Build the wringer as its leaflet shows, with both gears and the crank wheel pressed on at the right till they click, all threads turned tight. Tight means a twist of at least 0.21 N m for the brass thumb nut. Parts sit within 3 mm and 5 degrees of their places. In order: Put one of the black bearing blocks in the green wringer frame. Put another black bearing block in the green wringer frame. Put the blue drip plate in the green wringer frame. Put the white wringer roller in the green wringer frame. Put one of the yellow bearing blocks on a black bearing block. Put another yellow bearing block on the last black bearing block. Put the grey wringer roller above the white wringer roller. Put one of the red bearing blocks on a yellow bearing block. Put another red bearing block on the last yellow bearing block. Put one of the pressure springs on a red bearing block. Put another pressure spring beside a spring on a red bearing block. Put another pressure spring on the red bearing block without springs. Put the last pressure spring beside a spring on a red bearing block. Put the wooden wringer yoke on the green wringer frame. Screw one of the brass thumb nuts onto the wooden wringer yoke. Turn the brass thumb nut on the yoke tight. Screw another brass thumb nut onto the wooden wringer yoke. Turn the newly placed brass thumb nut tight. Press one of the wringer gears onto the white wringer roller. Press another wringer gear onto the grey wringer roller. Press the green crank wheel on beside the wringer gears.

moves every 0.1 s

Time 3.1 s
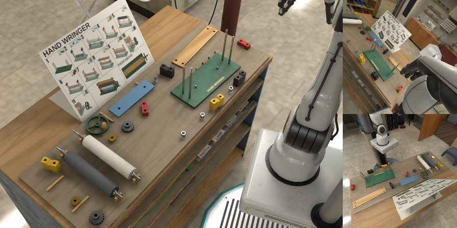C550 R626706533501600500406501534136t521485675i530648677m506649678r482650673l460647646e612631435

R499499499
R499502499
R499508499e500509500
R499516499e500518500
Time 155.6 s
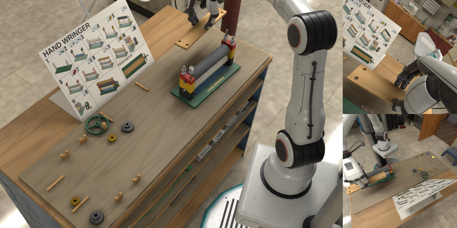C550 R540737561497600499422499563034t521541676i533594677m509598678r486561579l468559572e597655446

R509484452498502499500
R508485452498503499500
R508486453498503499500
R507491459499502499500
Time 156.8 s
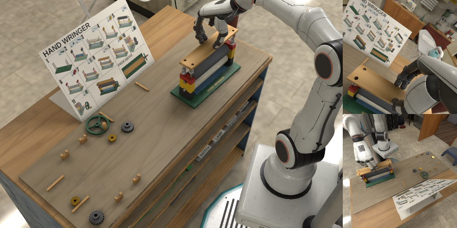C550 R545733531498600497427501568034t521541676i533594677m509598678r486561579l468559572e605650417

R501506498503503499500
R500508498
R500511499501501500500
R501515499
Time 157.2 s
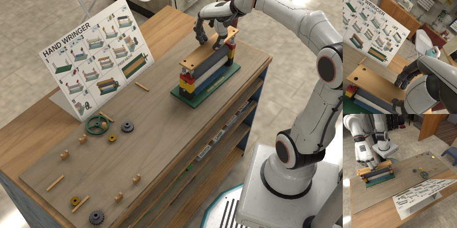C550 R545734530499600500429499570034t520540676i533593677m509598678r486561579l468559572e605650415

R501519499
R501523499
R501526499
R501527499
hold
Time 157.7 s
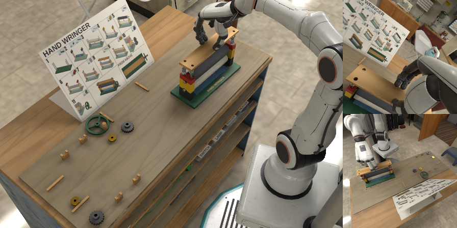C550 R545734530498600501429498570035t520539675i533593677m509598677r486561579l468559572e605650415

hold
R501520499
R501513499
R500505499
R500498499
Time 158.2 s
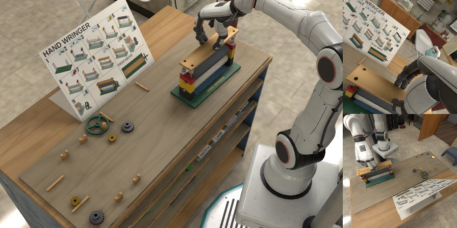C550 R545734530499600500429499570034t520540675i533594677m509598678r486561579l468559572e605651415

R500491499
R501486500
R501489500
hold
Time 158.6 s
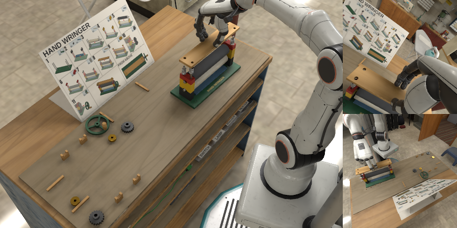C550 R545730530499600500429499570034t521541675i533594677m509598678r486561579l468559572e606651414

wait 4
R500500500
hold
hold
hold
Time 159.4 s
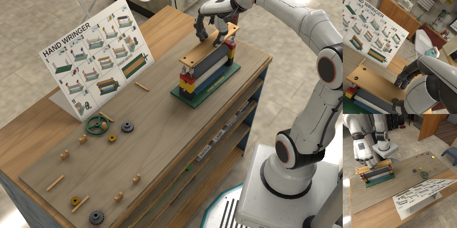C550 R545730530499600500429499570034t521541675i533594677m509598678r486561579l468559572e606651414

R508500492500502500500
R516500483501505500500
R523499473501509500500
R527499469500510499500
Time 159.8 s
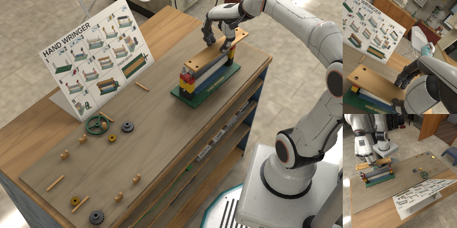C550 R553731522498600501436498577034t521541675i533594677m509598678r486561579l468559572e609652404

R524502472500509499500
R518505480500507499500
R509511491
R503515498
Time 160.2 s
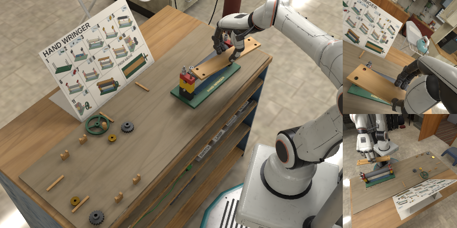C550 R559734514499600501443498582034t521541675i533594677m509598678r486561579l468559572e612655391

R499516501
R499514501
R499508501
hold
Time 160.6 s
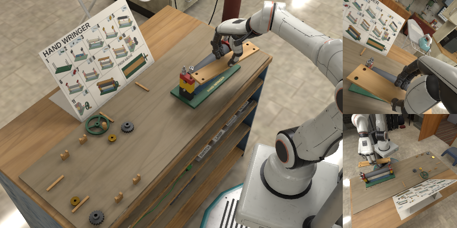C550 R559739515499600501442499582034t521541675i533594677m509598678r486561579l468559572e612654394

R500499500
hold
hold
R500499502
R500499503
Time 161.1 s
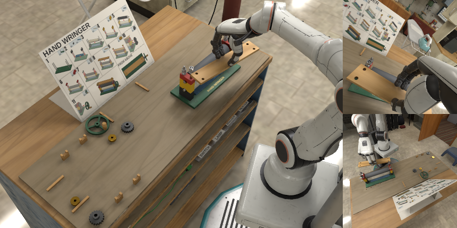C550 R559739516499600501442499582034t521541675i533594677m509598678r486561579l468559572e612654394

R500500504
R501500504
R501500504501501501500
R500500504
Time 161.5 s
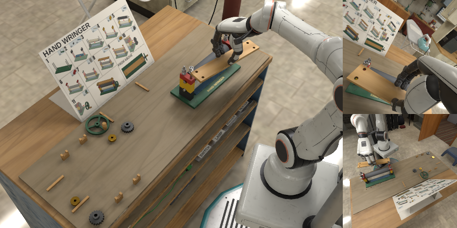C550 R559739517498600502443498582034t521541675i533594677m509598678r486561579l468559572e611654395

R500500502500500500500
R500499501
hold
hold
R500492498
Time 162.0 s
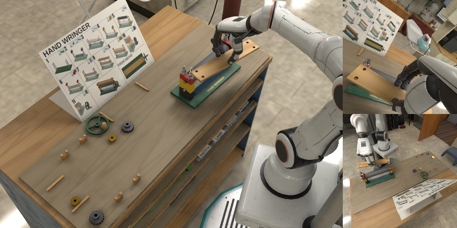C550 R559739518499600501443498582034t521541675i533594677m509598678r486561579l468559572e611654396

R500484496
R497481498500499500500
R493482503500497500500
R484489513500494499500
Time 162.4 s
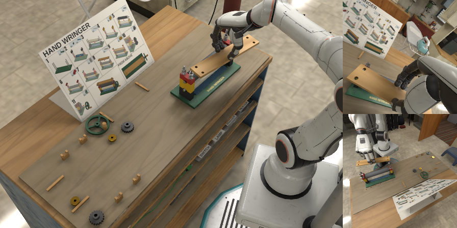C550 R558732517499600502441498581034t521541675i533594677m509598678r486561579l468559572e611654395

R476496523499492499500
R473500526499491500500
R476500524500491501500
R484503516501494501500
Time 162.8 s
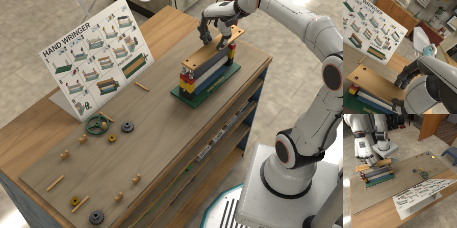C550 R548731527500600500432500573034t521541675i533594677m509598678r486561579l468559572e607651411

R492507507
R498505502
hold
R500499499500500501500
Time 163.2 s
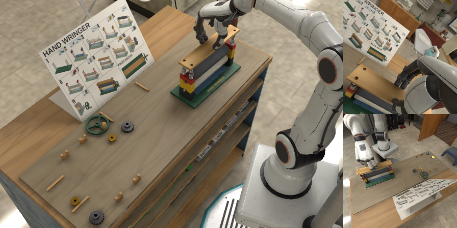C550 R545733530499600501429499571034t521541675i533594677m509598678r486561579l468559572e606651414

hold
hold
R501504501501499500500
R501507501
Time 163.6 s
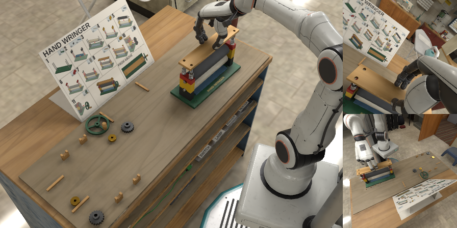C550 R545734530499600501429498570034t521541675i533594677m509598678r486561579l468559572e606651414

R501509500
R500509500
R500509500
R500509499
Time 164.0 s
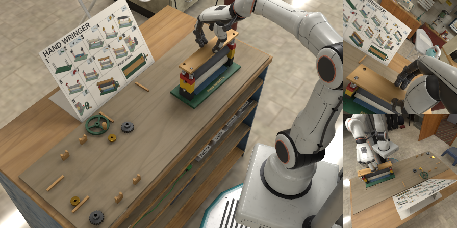C550 R545738530499600501429498570034t521541675i533594677m509598678r486561579l468559572e605651415

R500508499
R500507500
R501504500
hold
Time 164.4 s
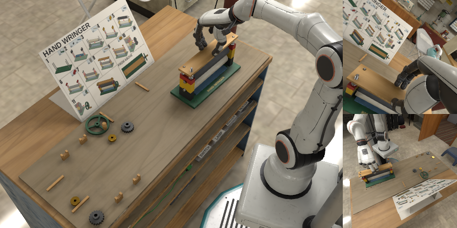C550 R545741530499600501429498570034t521541675i533594677m509598678r486561579l468559572e605650416

hold
hold
R500500499t502510498i500497499m500494498r500500501l501500501
R499500499t501502500i500501500m500498499r500497504l502497503
Rt501494501i501506501m500502500r500499507l501499506
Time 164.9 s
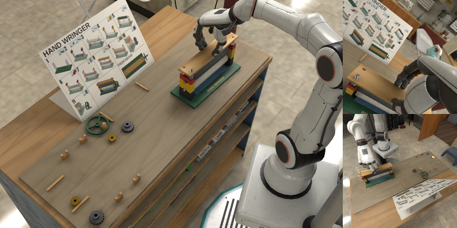C550 R545741530499600501429498570035t521540676i533594677m509598678r486559582l469557574e605650415

R499498499t500491501i501507501m500503500r500498508l501498507
R498489497t500489501m500504500r500499506l500499505
R494479494500498500500t500499501i500497500m500497500r500498508l501498507
R481478485500493500500t500506499i499496499m500497499r500499505l501499504
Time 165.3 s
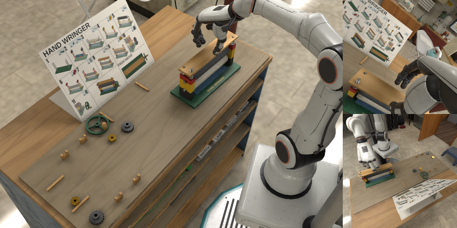C550 R544737529499600501428498569048t521531677i534600678m509601678r486557590l469556581e606651414

R468484475500489500500t501519497i499492498m500492498r500500501l501500501
R462491470500487500500t500503500i500498500m500497500r500500501l500500501
R461494469499486500500t501507499i500496500m500496500r500500499l500501499
R460495469499486500500t500493501i501502501m500501501r500500502l500500501
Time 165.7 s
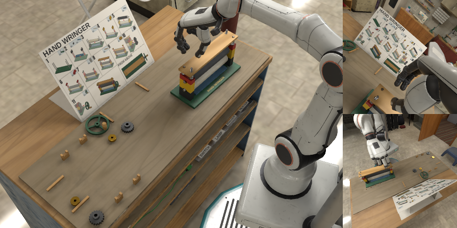C550 R526732516500600501415499552029t522543676i533593678m509594677r486557593l469556584e607651413

R460496469499486500500t500495501
R461497468499486501500
R461500469499486501500i500501500
R461504469499486501500
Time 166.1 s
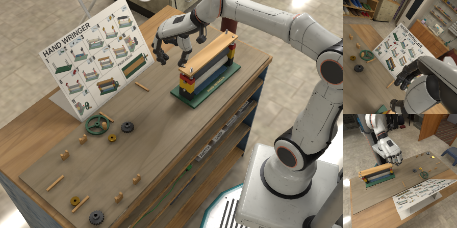C550 R508731502501600501406500533037t521537677i534596678m509595677r486557594l469555584e606650416

R462507470499487501500
R463511471499487502500
R465514472499487502500
R467518474499488501500
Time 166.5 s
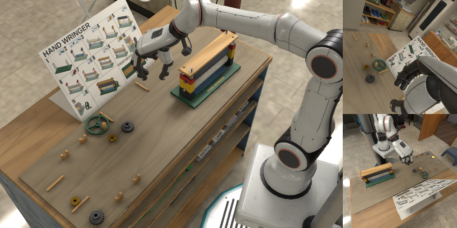C550 R492736490501600501401501514037t521537677i534596678m509595677r486557594l469555584e601651421

R468521474499489501500
R469523475499489501500
R470524476500490502500
R470525476500490502500
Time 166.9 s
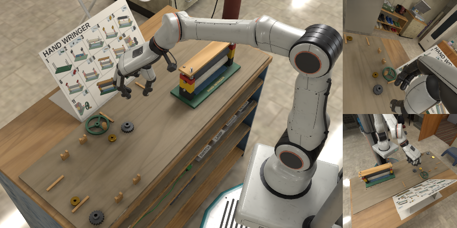C550 R478747479501600501400501497037t521537677i534596678m509595677r486557594l469555584e592652427

R470525476499490501500
R470526476499489501500
R470526477500489502500
R471525477500490502500
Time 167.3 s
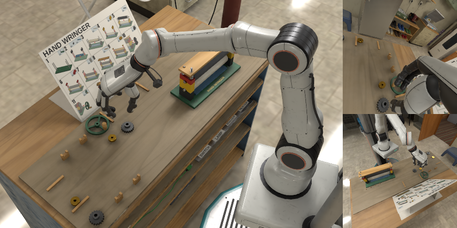C550 R466757470501600501402501483037t521537677i534596678m509595677r486557594l469555584e581655432

R472524477499491501500
R477520481499492501500
R484514487500494502500
R492507494500497502500
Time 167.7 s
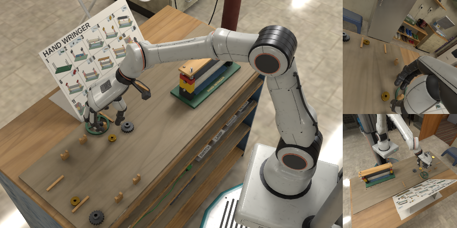C550 R455766462501600501405501470037t521537677i534596678m509595677r486557594l469555584e570659435

R498502498
hold
hold
hold
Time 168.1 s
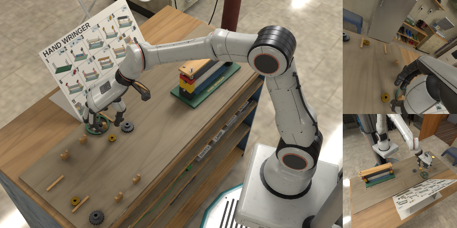C550 R455766462500600501405500470037t521537677i534596678m509595677r486557594l469555584e570659435

hold
R501499501
hold
hold
hold
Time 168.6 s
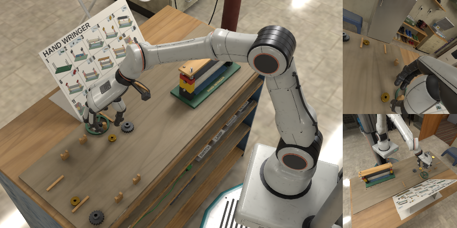C550 R454766462500600501405500470037t521537677i534596678m509595677r486557594l469555584e569659435

R503508497
R504517494
R504522494
R503520495
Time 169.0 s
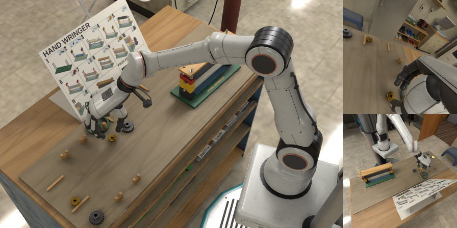C550 R455773460500600501405500470037t521537677i534596678m509595677r486557594l469555584e568660435

R503517497
R502513498t500504499i500498500m500498500
R501511499t500506499i500496500m500496500
R501510500t500506500i500496500
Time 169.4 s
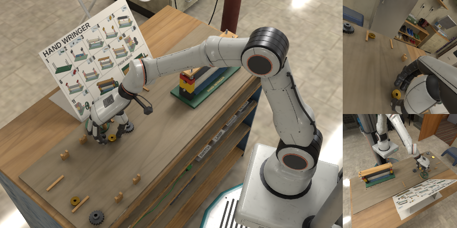C550 R456780459500600501405500470031t521541676i534593678m509593678r486557594l469555584e566661436

R501505500i500496500m500496500
R501501500t500497500i500496500m500496500
Ri500496500m500496500
Ri500496500m500496500
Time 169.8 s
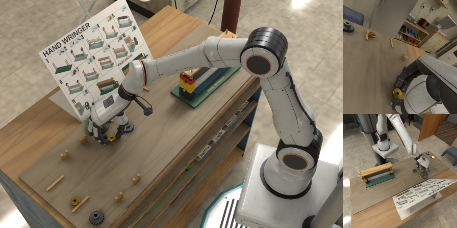C550 R456780459500600501405500470026t522541676i534589678m509589678r486557594l469555584e565661436

Ri500496500m500496500
Ri500495500m500496500
Ri500495500m500496500
Ri499494499m500495500
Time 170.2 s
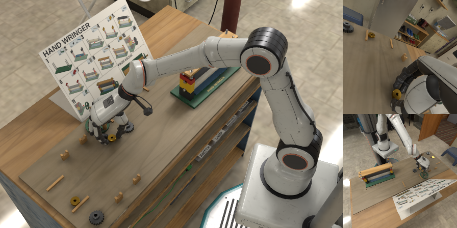C550 R455780459499600501405500470025t521539676i534586679m509584678r486557594l469555584e565661436

R503501500i499493499m500501500
R503496500i499493500m500501500
R504488501t500501500i500499500m500499499
R510479506500499500500t501511498i499497498m500494498r500500498l501500499
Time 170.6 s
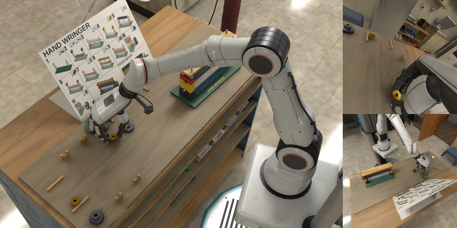C550 R457777459500600501405500470024t521538676i534582679m509583678r486557594l469555584e567661436

R518473512499498500500t501516497i499495497m500492497r500500496l501501496
R528472519499497499500t501513497i499495498r500500496
R535474524500496499500t501514497i499493498m499493498r500500496l501501496
R538475525500496499500t501516496i498492497m499492497r500500496l501501497
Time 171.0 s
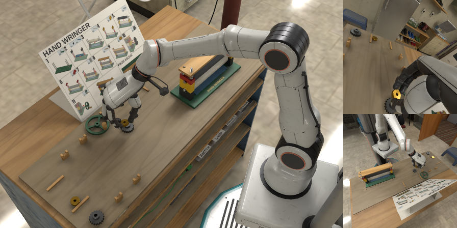C550 R467767466499600501406500466021t522540676i534582678m509582678r486557590l470556580e576656435

R539475526500496499500t501519495i498491497m499490496r500500496l501501497
R539474526499496499500t502521494i498490496m500490495r500501496l500501497
R539475525499496498500t502524493i498489496m499489495r500501496l500501497
R539475525500496498500t502523493r500501496l500501497
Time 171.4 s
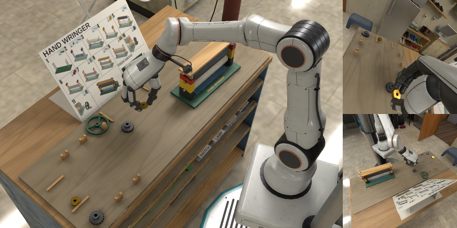C550 R486755478499600500408499460019t521541676i534582678m509582678r486558584l470558576e586653433

R539475526500495498500m499489495r500501496l500501497
R539474526500495498500l500501497
R538475526499496498500r499502498
R538475525499496497500
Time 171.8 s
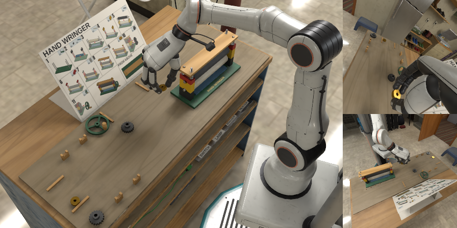C550 R503744489499600500411499454019t521541676i534582678m508582678r486559580l469559572e593652432

R539475526500496498500
R539475526500496498500r500502499
R538476525499496498500
R535480523499496497500
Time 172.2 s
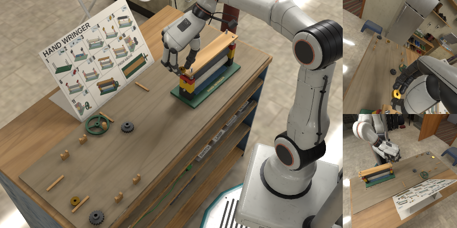C550 R520734500499600500414499449019t521541676i534582678m508582678r486561580l469559572e596652433

R530487520500496497500
R519499513
R508510505
R502510500
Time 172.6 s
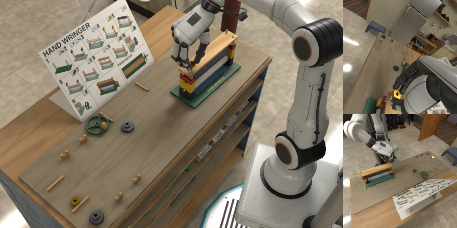C550 R527734505500600500415500447019t521541676i534582678m508582678r486561580l469559572e596652435

hold
R500499500500500500500
hold
R501499500
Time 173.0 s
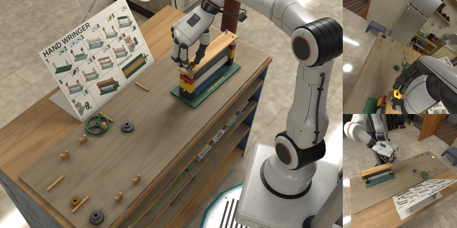C550 R527735505501600500415500447019t521541676i534582678m508582678r486561580l469559572e596652436

R502498498502500504500
R503497497505500509500
R504496497507500511500
R504496497506500511500
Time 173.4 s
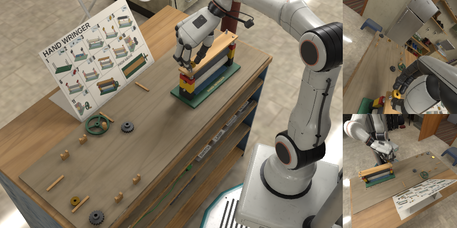C550 R527734504490599506416495446019t521541676i534582678m508582678r486561580l469559572e599651430

R504499498505500509500
R503503499503500506500
R501502499501500503500
hold
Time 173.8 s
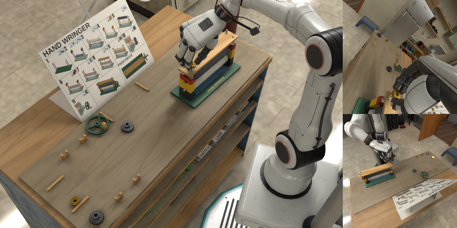C550 R527734504480597511416489446019t521541676i534582678m508582678r486561580l469559572e601651426

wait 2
R500500500
hold
R499500499
hold
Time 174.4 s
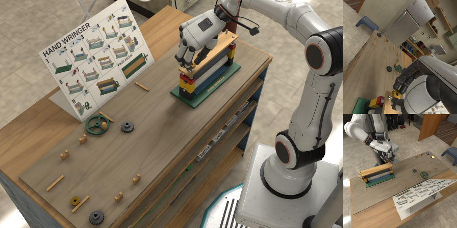C550 R527735504480597511417489446019t521541676i534582678m508582678r486561580l469559572e601651426

hold
hold
R502503500500500501500
R503506500
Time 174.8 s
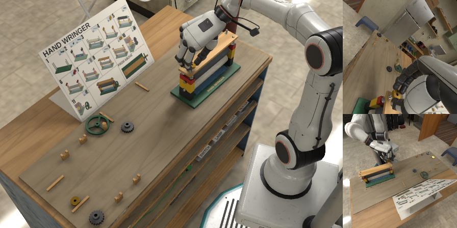C550 R527736504480597511417489446019t521541676i534582678m508582678r486561580l469559572e601651426

R502507500
R501506500
hold
R500501499
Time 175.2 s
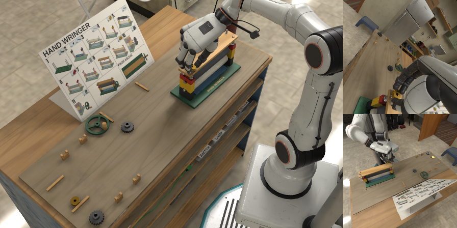C550 R528738504479597511417488446019t521541676i534582678m508582678r486561580l469559572e601651426

R500500499500501500500
hold
hold
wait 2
R501499499
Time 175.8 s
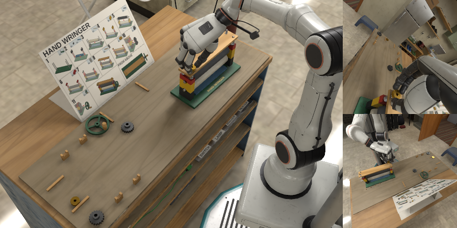C550 R528738504480597511416488447019t521541676i534582678m508582678r486561580l469559572e601651426

R501498499
hold
hold
Rm500488494
hold
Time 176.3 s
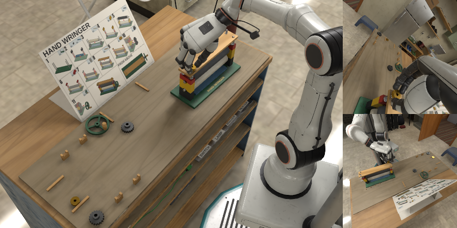C550 R528738504479597511416488447019t521541676i534582678m509582678r486561580l469559572e601651426

R501501499
R501504499
R501505499499502500500
R500503499499507500500
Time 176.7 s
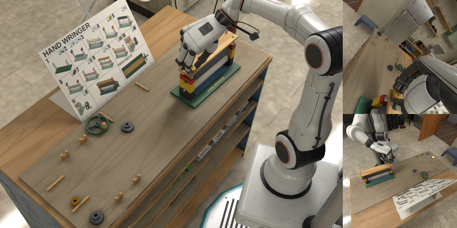C550 R528739504479597511416488448019t520542676i534582678m509582678r486561580l469559572e601651426

R500500498500515500500
R500500497501523500500
R499500497500528500500
R499500498500532500500
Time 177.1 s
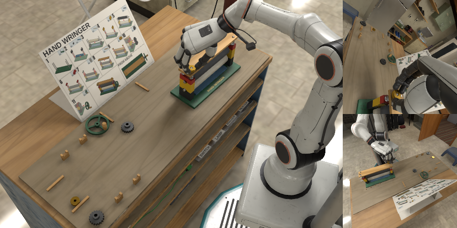C550 R527739504484597516403488477019t519541676i534582678m509582678r486561580l469559572e606651415

R499500498501532501500t505522494
R499500498502527501500
R499500498501523500500
R499500498501521500500
